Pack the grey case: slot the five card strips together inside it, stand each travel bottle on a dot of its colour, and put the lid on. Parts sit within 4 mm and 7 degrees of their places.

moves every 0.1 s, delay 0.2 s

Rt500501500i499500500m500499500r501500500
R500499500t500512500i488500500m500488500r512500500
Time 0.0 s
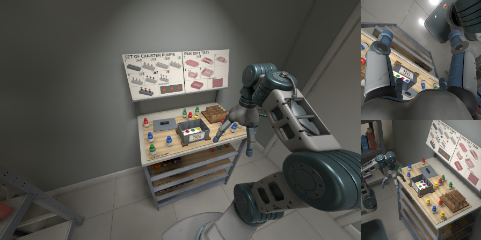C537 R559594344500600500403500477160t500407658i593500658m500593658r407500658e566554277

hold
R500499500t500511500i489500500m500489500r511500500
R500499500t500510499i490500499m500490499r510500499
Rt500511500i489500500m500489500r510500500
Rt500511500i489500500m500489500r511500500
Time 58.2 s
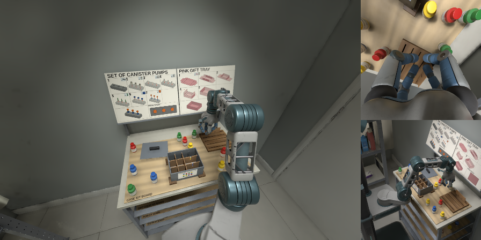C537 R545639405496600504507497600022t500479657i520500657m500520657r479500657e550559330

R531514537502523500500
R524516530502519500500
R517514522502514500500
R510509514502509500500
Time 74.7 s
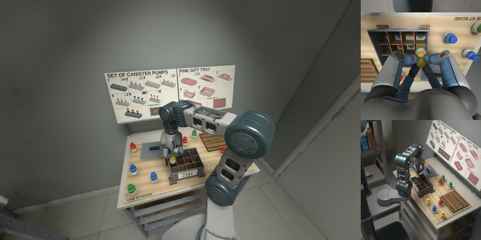C537 R488634350499600500414499551018t500482657i519500656m500519657r482500657e543553305

R505526501498500510500
R506522501498500509500t500509496i485500493m501485493r514500493
R504518501499500506500
R501514500
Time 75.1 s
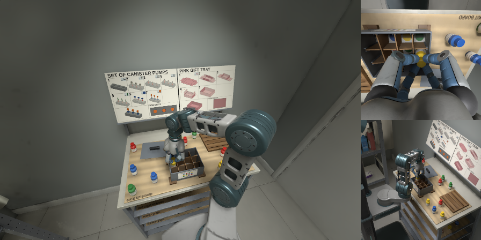C537 R489646350489599498415491551018t500482657i519500656m500519657r482500657e544553306

R500510500
R500505500
Rt500508496i486500493m501486493r513500494
hold
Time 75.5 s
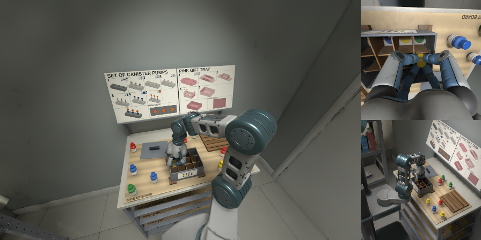C537 R489652350485599498415489551018t500482657i519500657m500519657r482500657e543553307

hold
Rt500504498i493500497m500493497r506500497
Rt500500501i500500501m500499500r500500499
Rt500498500i502500500m500502500r498500500
Rt500496500i504500500m500504500r496500500
Ri503500499
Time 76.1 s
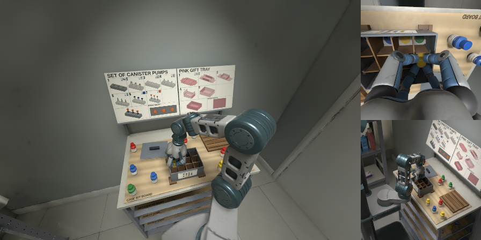C537 R489652350485599498415489551020t500481657i521500657m500520657r481500657e543553307

Rr497500500
Ri500500499
Rt500499500i499500500
R500494500
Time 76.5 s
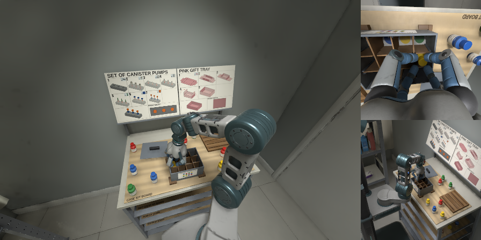C537 R489651351485599498415489551027t500477657i524500657m500524657r477500657e543553307

R500483500
R498469499500500499500i501500500
R495458496500500496500t500499500r499500500
R483461490500500495500i502500500m500501500
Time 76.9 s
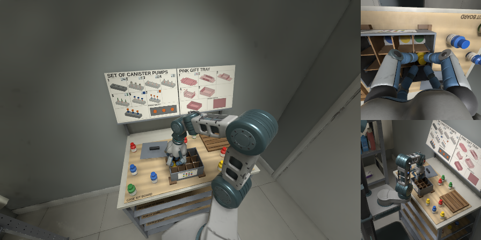C537 R489647350485599498415489551028t500477657i523500657m500524657r477500657e545553305

R466478480501500494500
R455497473501500494500i501500501
R452510472501500495500
R460517476500500495500r499500500
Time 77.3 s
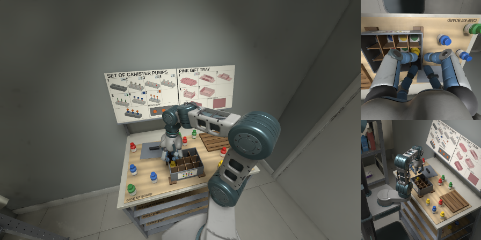C537 R480634345492600499414494551029t500476657i524500657m500524657r476500657e540553305

R469520481500500496500
R478517486501500498500
R486512491501500499500
R493507495
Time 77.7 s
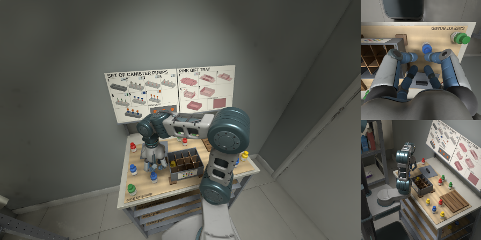C537 R464641335499600500414500551030t500476657i525500658m500525657r475500657e527553308

hold
hold
hold
hold
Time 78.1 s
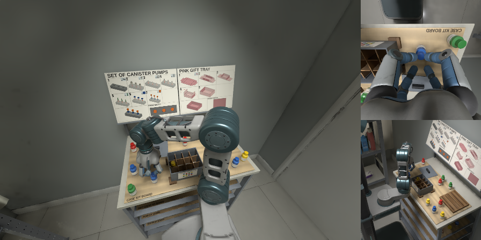C537 R462644333500600500414500552030t500476657i525500658m500525657r475500657e525553309

hold
R500507501
R500515501
R500519501
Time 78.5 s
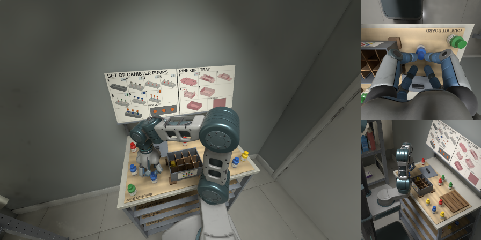C537 R462645334500600500414500551030t500476657i525500658m500525657r475500657e524553309

R500519501
R500515501
R500510500
R500505500
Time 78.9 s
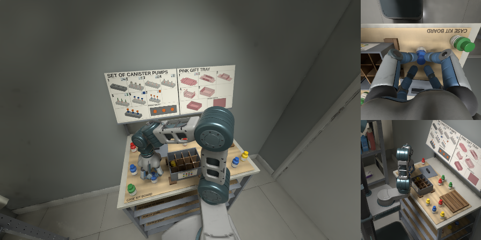C537 R461652334500600500414500551030t500476657i525500658m500525657r475500657e521554310

hold
R500500500
hold
hold
hold
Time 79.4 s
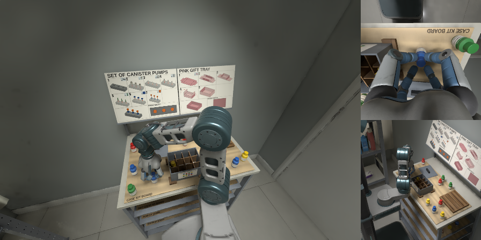C537 R462654334500600500414500551030t500476657i525500658m500525657r475500657e521554310

Rt500504500i495500500m500496500r504500500
hold
Rt500504500i495500500m500496500
Rt500502499i495500498m500496499r503500499
Rt500510495i483500491m500484492r516500492
Rt500515492i476500486m500476487r523500487
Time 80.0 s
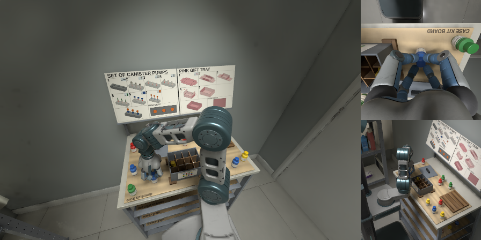C537 R462654334500600500414500551022t500480657i520500658m500521657r479500657e521554310

Ri478500488m500478488r522500488
Rt500514493i478500487m500478487r522500488
R500498500i477500487m500477487
R500488500
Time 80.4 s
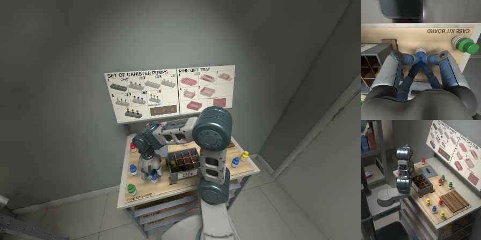C537 R462654334500600500414500551017t500482656i518500656m500518656r481500656e521554310

R500476500
R501462500
R503452501t500515493i476500486m500476486r524500487
R514451503t500517491i473500483m500473483r527500484
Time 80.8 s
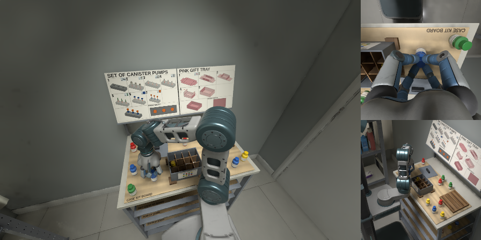C537 R462644334500600500414499551017t500482656i518500656m500518656r481500656e525553309

R528458506t500519489i470500480m500470480r529500481
R542475509r530500480
R551491510i471500481m500471481r529500481
R555500511t500518490r529500482
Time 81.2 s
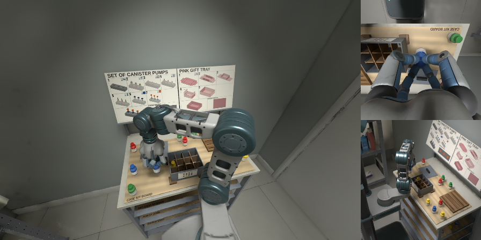C537 R472627336499600501414499551017t500482655i517500656m500518656r482500656e537553305

R556502511e537501485
R555503511
R552503510
R544502509
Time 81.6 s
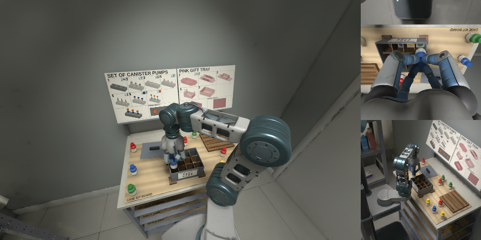C537 R495628341499600500414499551017t500482656i517500656m500518656r482500656e553554298

R535502507
R524501505
R514501503
R506500502
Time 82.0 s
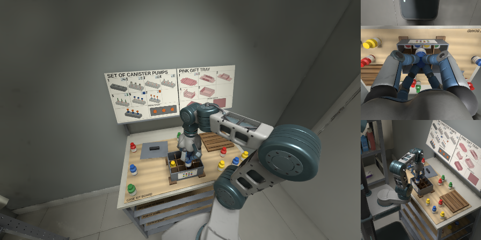C537 R511629344499600500414499551017t500482656i517500656m500518656r482500656e559554291

R502500501
hold
hold
hold
